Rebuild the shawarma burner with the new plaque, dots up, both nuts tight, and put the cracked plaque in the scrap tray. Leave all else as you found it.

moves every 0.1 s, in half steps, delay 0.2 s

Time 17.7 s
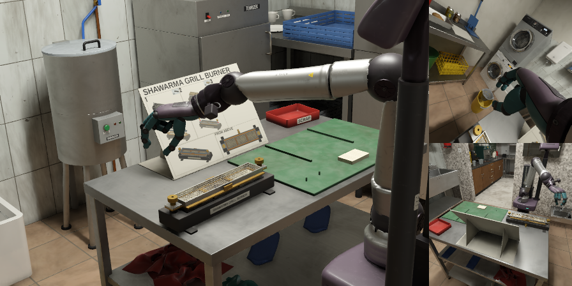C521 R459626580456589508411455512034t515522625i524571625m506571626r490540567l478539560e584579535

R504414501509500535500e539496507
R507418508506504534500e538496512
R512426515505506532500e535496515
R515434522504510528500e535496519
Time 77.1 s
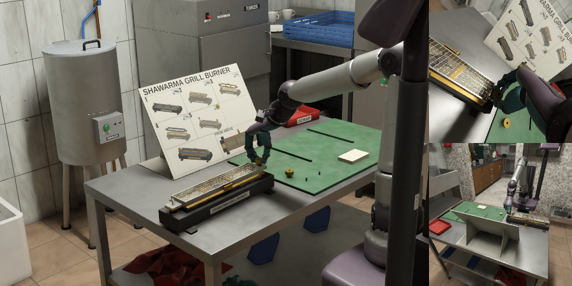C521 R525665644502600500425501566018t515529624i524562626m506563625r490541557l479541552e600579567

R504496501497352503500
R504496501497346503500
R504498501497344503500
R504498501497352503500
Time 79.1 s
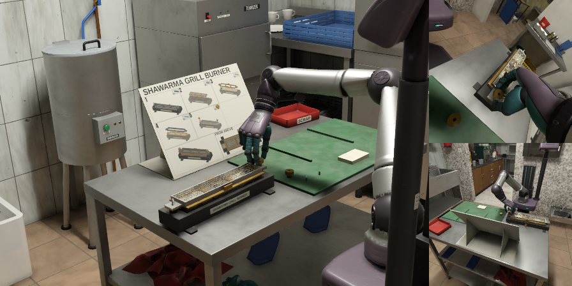C521 R525665644500600499443499418032t515523624i523570626m507570625r490540565l479539560e606607615

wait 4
R501498497502526499500
R501498497502568499500
R501498497502608499500
R501498497501632502500
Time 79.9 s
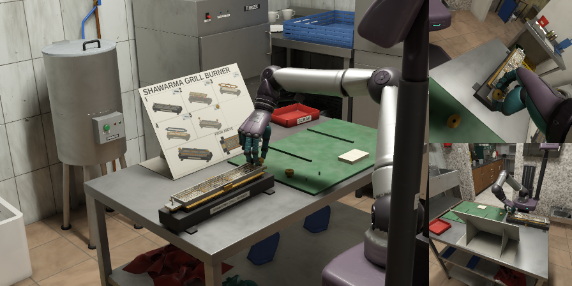C521 R525665644500600500439500421032t515523624i523570626m507570625r490540566l479539560e606607614

R500500500501642502500
R500500500501646502500
R502500499501646502500
R503500501501644502500
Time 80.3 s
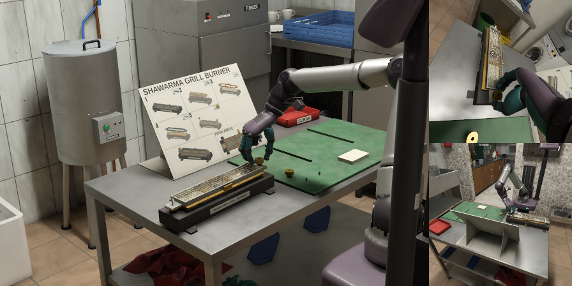C521 R525665644501600500403501476032t515523624i523570626m507570625r490540566l479539560e613595599

R504500501501634502500
R503498501503618501500
R504498499503602501500
R502496499503594501500
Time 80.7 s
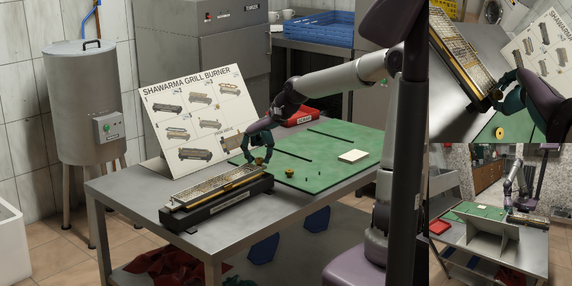C521 R524665644501600499412502548031t515523624i523569625m507570625r490540566l479539560e605581575

R502496499503590501500
R500494500503588501500
R502496499503590501500
R501496502503598501500
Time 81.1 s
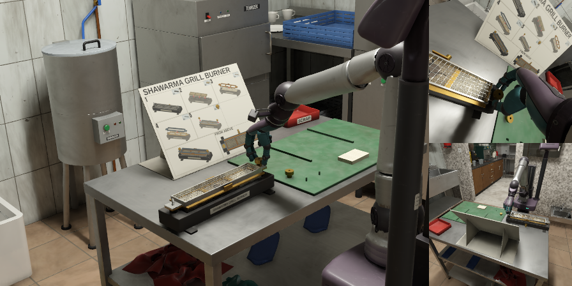C521 R525665644500600498447502585032t515523624i523570626m507570625r490540566l479539560e597578563

R501496502502610499500
R501496502504624499500e448516557
R501496502504634499500
R501496502503642497500
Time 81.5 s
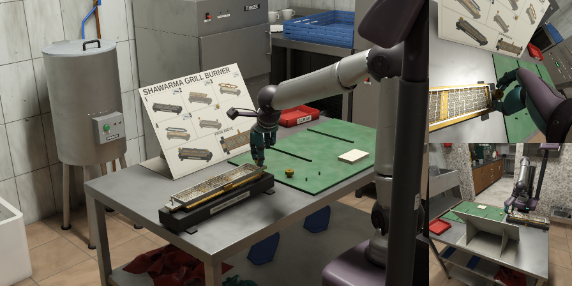C521 R525665644499600498496502600032t515523624i523570626m507570625r490540566l479539560e592578563

R503496501501644497500i500498500m500499500
R502498499499646498500t500504500i500494500m500495500
R501500497499646498500
R501500496499620498500t500504500i500494500m500495500
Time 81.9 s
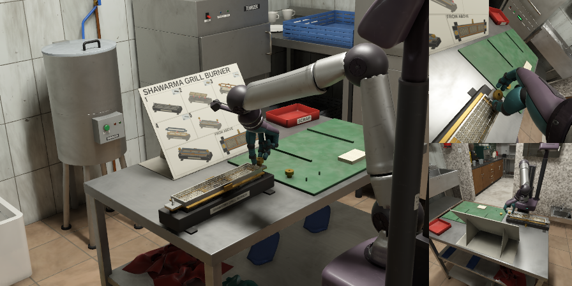C521 R525665645499600500564501577031t515523624i523569626m507569625r490540566l479539560e581582574

R501502496499578496500t500504500i500494500m500495500
Ri500494500m500499500
Rt500499500i500498499m499498499
R501500497498476501500t500505499i499496498m499496498r500500499l500500499e516492496
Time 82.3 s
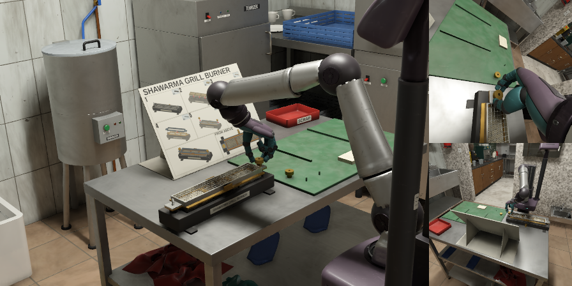C521 R525665645500600501596500527021t515528624i524562626m507565626r490540566l479539560e569589584

R501500497498428501500t501511497i499493497m499493497r500500497l501500497
R501500497498384501500t501513496i499491497m500492497
R501498496498358501500r500500497l501501497
R501498496500346500500i498492498r500500497
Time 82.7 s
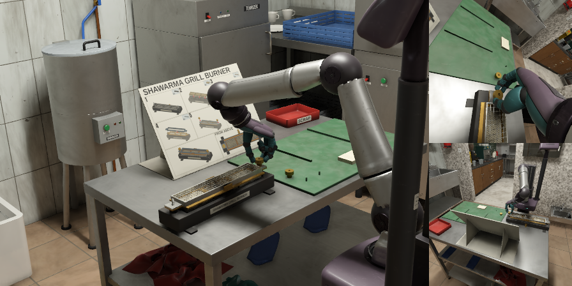C521 R525665645500600500591500541018t516529624i524562625m506563625r490540564l479539558e570589584

R501498496500342500500r500500497l500500498
R501498496502350499500r500500497l500500498
R502500495502362499500l500500498
R502500495503374501500r500501497l500501498
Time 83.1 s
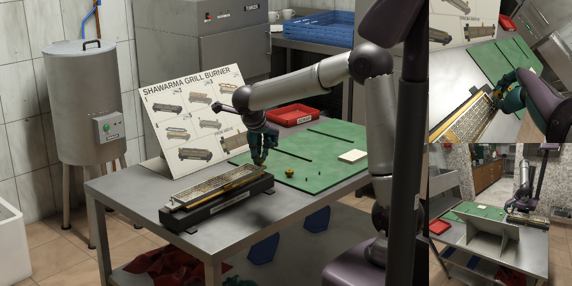C521 R525665645500600499535501594018t516529624i524561626m506563625r490540560l479540555e583581572

R503500497503386501500
R503500497503396501500e543496489
R502500499503404501500t500512497r499501499l500501498
R502500499503408501500
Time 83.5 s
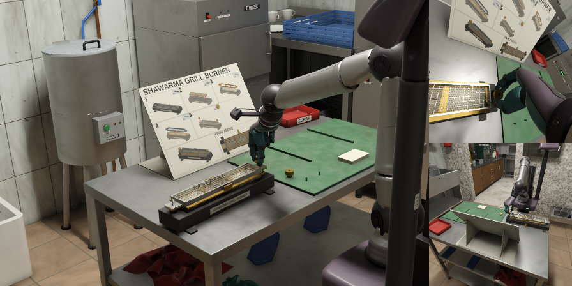C521 R525665644500600498470502595018t516530624i524562626m506563625r490541557l479541553e593578563

R502500499501406502500
R502500499501402504500r500502499e565520572
R502498499501394504500
R502498499501378504500
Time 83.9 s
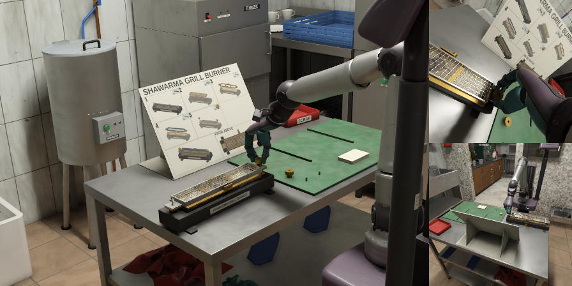C521 R525665644502600499429502570018t515529624i524561626m506563625r490542557l478542551e599578565

R502498499499362504500e585576657
R503498501499350504500
R503498501499344504500
R503498501499342504500
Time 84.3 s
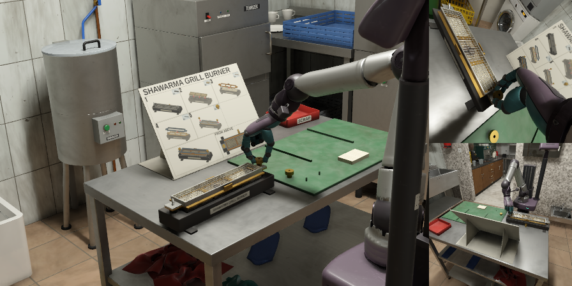C521 R525665644502600500401502514018t515528624i524560625m506562625r490543556l478542551e611585582

R503500501499352503500i499494498m500496499
R501500502499388503500
R501500502499424503500t500509498i499496499m500497499
R500500500501452502500t499502500i500499500m500499500
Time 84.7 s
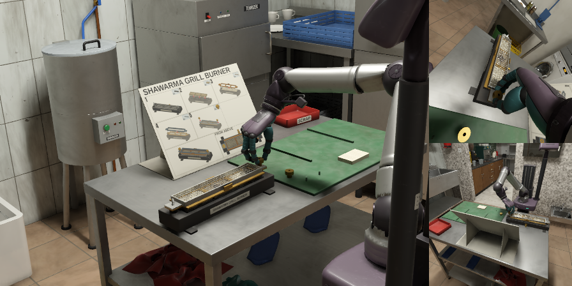C521 R525665644501600500416501446018t516528624i524560625m506562625r490543556l478542551e613601607

R500500500500468500500t499498500i500501500m500501500
R500500500500480500500t499496500i500503500m500503500
Rt499494500i499507500m500506500r500499501l500500501
Ri499509499m500506500r500498503l500499504
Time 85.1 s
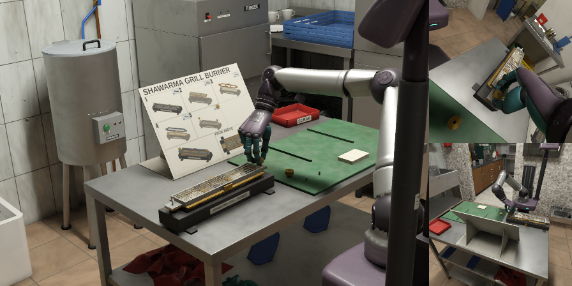C521 R525665644500600500441500420022t516526624i524563626m506563625r490543556l478542551e608608615

Rt499499500i500505499r500497504l501497504
Rr500499506l500499504
Rl500500503
R501498497500512500500t500501500r500500502l500500503
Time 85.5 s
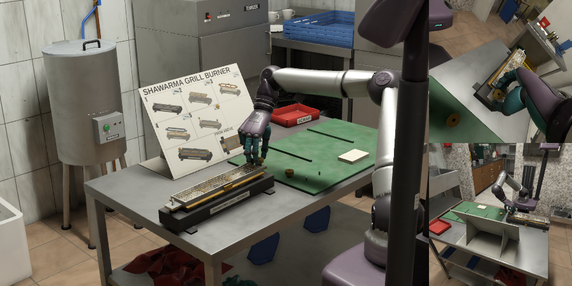C521 R525665644500600500443500418033t515522624i523570625m506569625r490541560l478539554e607609616

R501498497500550500500r500500502
R501496497500592500500r500500502l501500502
R502496499500624500500r500500502
R502498499501638502500r500500502l501500501
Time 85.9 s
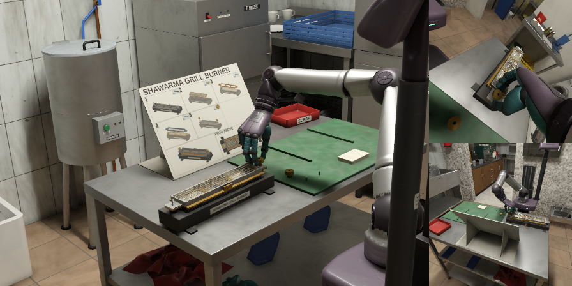C521 R525665644500600500434500425032t515523624i524570625m506570625r490541564l478539558e608608615

R502500499501644502500
R502502499501646502500
R502500499501648502500
R503500501502644499500
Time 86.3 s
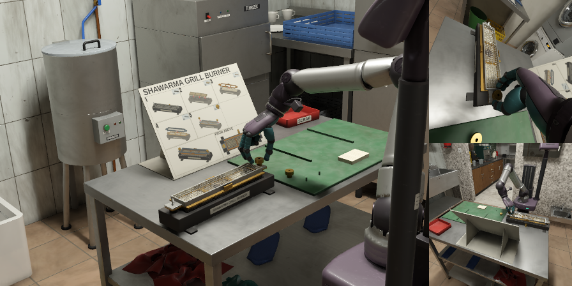C521 R524665644501600499401501487032t515523624i524570625m506570625r490541566l479539559e615594597

R504498501503628501500
R504496499503612501500
R504496499503600503500i500500501
R502496499503594501500
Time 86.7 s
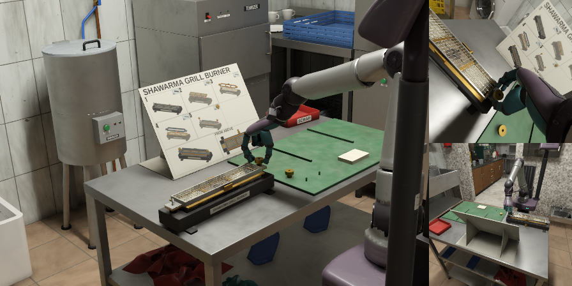C521 R525665644501600499418502557031t515523624i524570625m506570625r490541566l479539559e604581573

R500494500503592501500
R500494500503592501500
R501494502504600501500
R501496502504610499500
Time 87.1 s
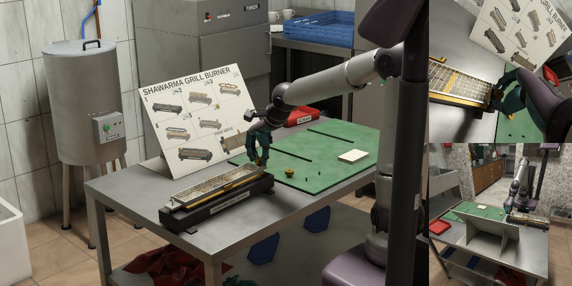C521 R525665644500600498455502589031t515523624i524570626m506570625r490541566l479539559e596578562

R501496502504622499500e450514556
R501496504504632499500
R501496504504640499500
R503498501501644497500
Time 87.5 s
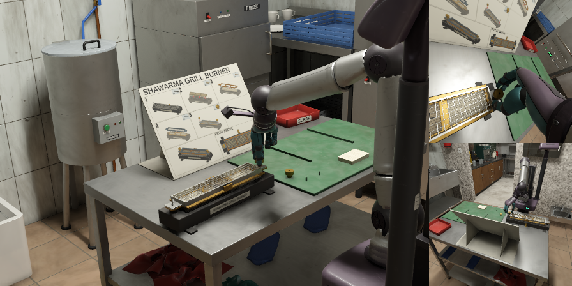C521 R525665644499600499511502599031t515523624i524570626m506570625r490541566l479539559e590579565

R501500497499646498500t500505500i500494500m500495500
R501500497499646496500
R501500496499624496500t500505500i500494500m500495500
R501500496499582496500t500505500i500494500m500495500
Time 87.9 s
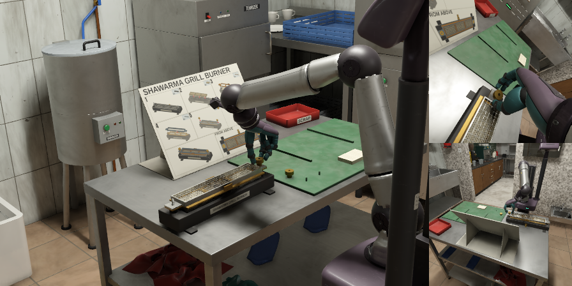C521 R525665645498600500577501564026t515526624i524567626m506567625r490541566l479539559e579584577

Ri500494500m500499500
Rt500503499i499497499m500498499
R501500497498480501500t501508498i499495498m500495498r500500498l500500499e515494499
R501500497498434501500t501513496i498492497m500492497r500500497l500500497
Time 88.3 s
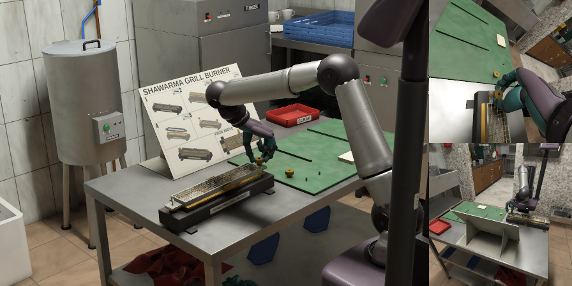C521 R525665645500600501597500525020t515529625i525562627m506565626r490541566l479539559e569590585

R503500497498390501500r500500497
R501500497500360500500i498492497r500500497l501500497
R501500497500348500500r500500497
R501500497500342500500t501513496r500500497l501501498
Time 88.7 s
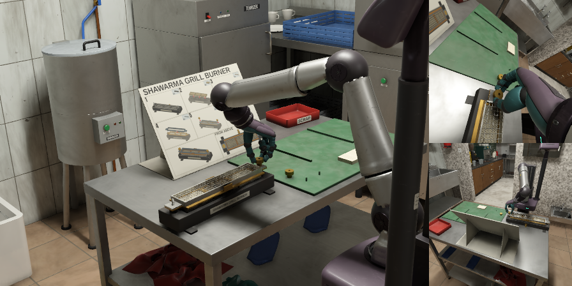C521 R525665645499600500583501555018t515530624i524562626m506564625r490541563l479539556e573587583

R501498497502348499500r500500497l500500498
R502498495503362501500
R502500495503374501500m500495498r500501497l500500498
R503500497503386501500
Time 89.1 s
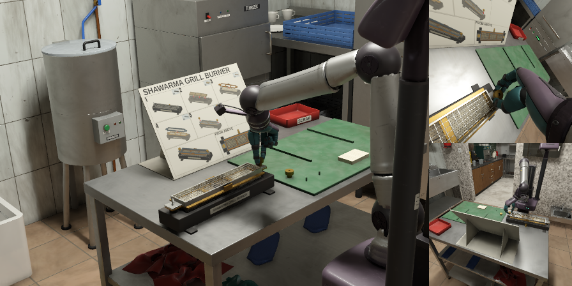C521 R525665644500600498518502598018t515530624i524562625m506563625r490540559l479540554e587580570

R502500499503396501500e541498485
R502500499503402501500m500493498r499501499l500501499
R503500501503406503500e548506532
R503500501501402504500
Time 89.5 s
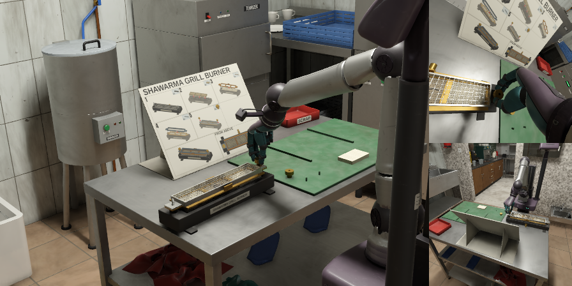C521 R525665644501600499459502591018t515530624i524562625m506564625r490541557l479540552e594578562

R503500501501400504500r500501499l500501499
R501498502501390502500
R500498500501376502500
R500498500499360503500
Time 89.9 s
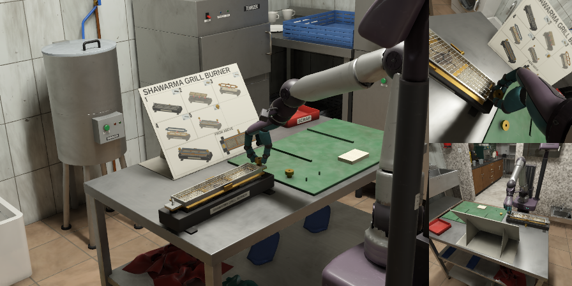C521 R525665644501600500419501559018t516530624i524562625m506563625r490542556l478542551e602579568

R500498500499350504500
R502498499498344505500
R503498501497342503500i499494498m500496498
R501500502499356503500
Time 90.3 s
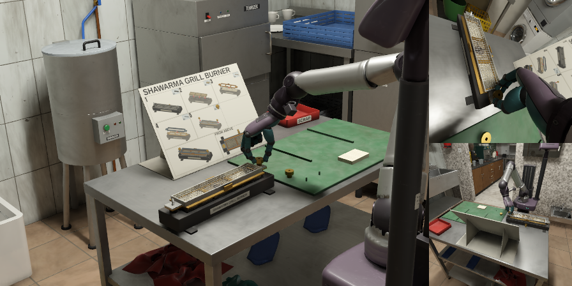C521 R525665644501600501400502491018t516529624i523561625m506562625r490543556l478542551e615589590

R501500502498392501500
R500500500498430501500t499509498i499496499m500498499
R500500500498456501500t499501500i500499500m500499500
R499500498498470501500t499498500i500501500m500502500
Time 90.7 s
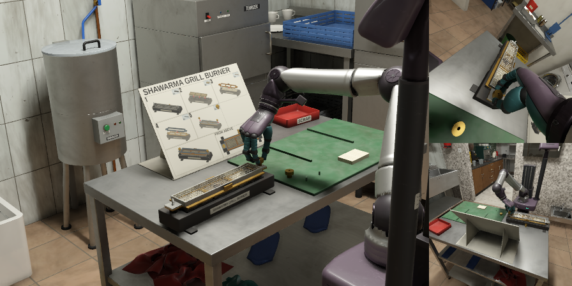C521 R525665644500600501430500429018t517529624i524562625m506562625r490543556l478542551e612606612

R500500500500480500500t499496500i500503500m500504500
Rt499495500i500506500m500507500r500499502l500499501
Rt498495500i500507500r500497503l501497503
Rt499499500i500504500r500498506l500499504
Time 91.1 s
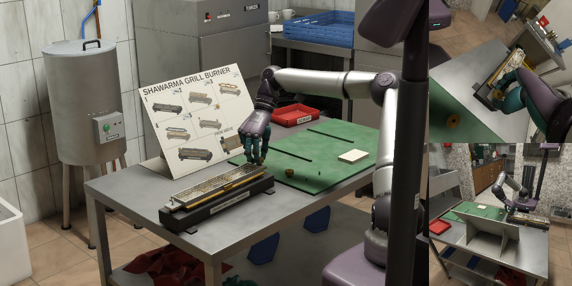C521 R525665644500600500442500418025t517525624i524565625m506566625r490543556l478542551e608610617

R501498497r500499504l500499503
R501498497r500500503l501500505
R501498497500516500500t499501500r500500502
R501498497500556500500r500500502l501500504
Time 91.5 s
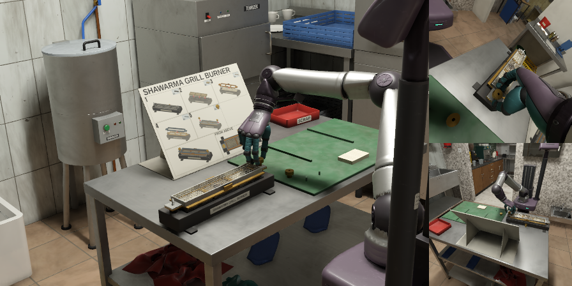C521 R525665644500600500443500418032t516523624i524570625m506570625r490540561l478540555e608610617

R503496497500596500500r500500502l500500502
R503498497500626500500r500500502
R504498499501640502500r500500502
R502500499501644502500
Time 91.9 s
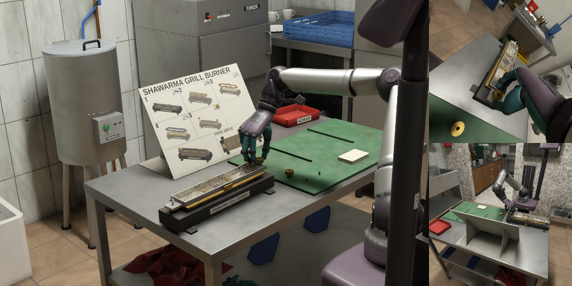C521 R525665644501600500422501437031t515524624i524570625m506570625r490540564l479539559e612606613

R502500499501646502500
R502502499501646502500
R503502501501642502500
R504500501503626501500
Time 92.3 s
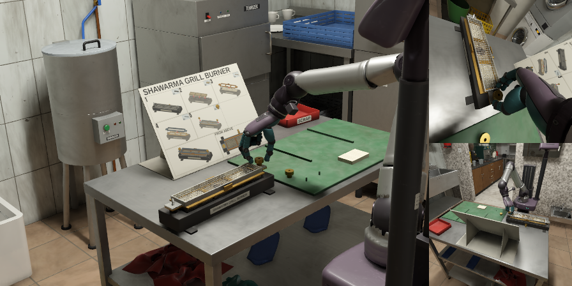C521 R525665644501600499400501508031t515524624i524570625m506570625r490540566l479539559e615590592

R504496501503610501500
R504496501503598501500
R502496499503594501500
R500494500503592501500
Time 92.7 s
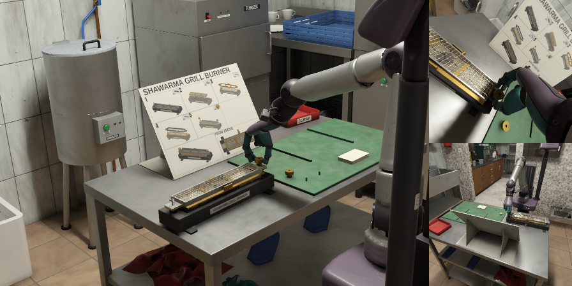C521 R525665644501600499427502568031t515524624i524569625m506570625r490540566l479539559e602579569

R499494498503592501500
R501494502504602501500
R501494502504612499500
R501496504504624499500e449516559
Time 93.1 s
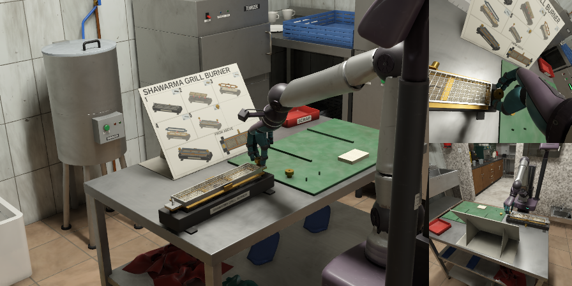C521 R525665644500600498467502594031t515524624i524570625m506570625r490540566l479539559e595578562

R501496504504634499500
R501498502502642499500
R502498499501644497500t500501500i500499500
R501498497501646497500t500505500i500495500m500496500
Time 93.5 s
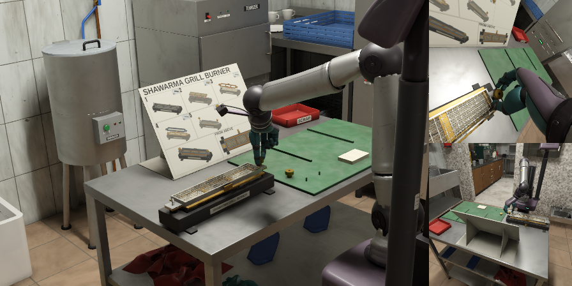C521 R525665644499600499531501595031t515524624i524570625m506570625r490540566l479539559e588580569

R503500497499646496500t500505500
R501500497499620496500t500505500i500495500m500496500e426554572
R501500497497578497500t500502500i500495500m500496500
Rt500499500i500497500m500496500
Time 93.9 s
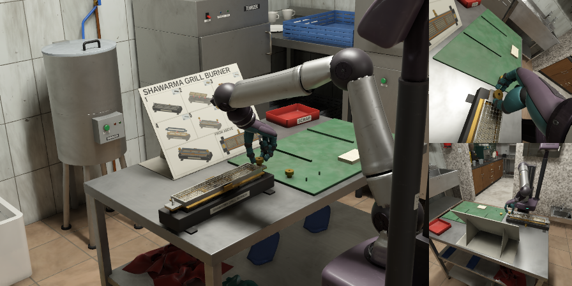C521 R525665645498600501589501547023t515528625i524565625m506567625r490540566l479539559e575586581

R503500497t501504499i499498499m500499499
R501500497500476500500t501510497i499496498m500498498r500501498l500500498
R501500497500428500500t502515496i499493498m500495498r500500497
R503498497500384500500t501511497i499494498m500495499r500500497l501500497
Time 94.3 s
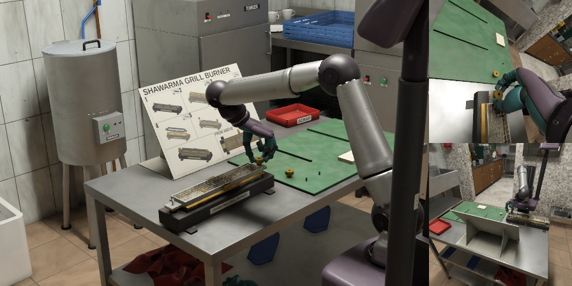C521 R525665645500600500597500524020t515529624i524563625m506565625r490540566l479539559e569591587

R504498499500358500500t500507498m500496499r500500497
R502498499500348500500t500508498r500500497l501501498
R501498497502344499500t500510498r500500497l501501498
R501498497502352499500t500512497m500496499r500500497l500500498
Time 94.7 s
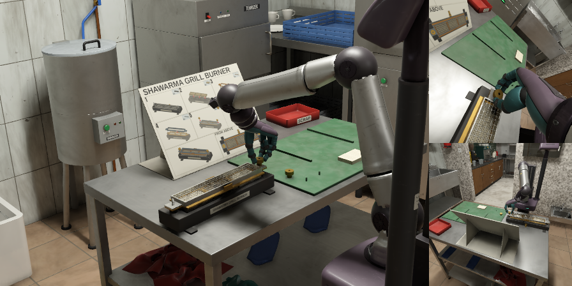C521 R525665644499600499576501565019t515530624i524563625m506564625r490540562l479539556e577585580

R503498497503364501500t501514496i499494498l500500498
R503500497503378501500t501513496r500501497l500500498
R501500497503390503500m500495498l500501498
R502498499503400503500e538496486
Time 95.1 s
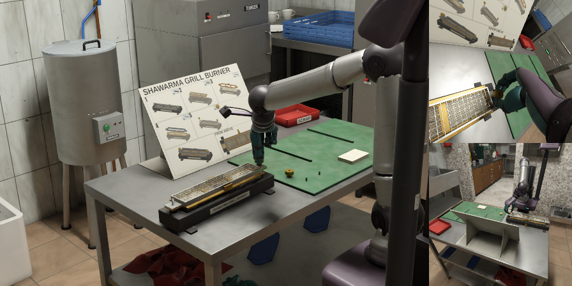C521 R525665644501600498499502600018t515531624i524563625m506564625r490540559l479540553e590579566

R503498501501406504500
R503498501501408502500t501511497r499501499l500501499
R501500502501406502500
R501498502501404502500
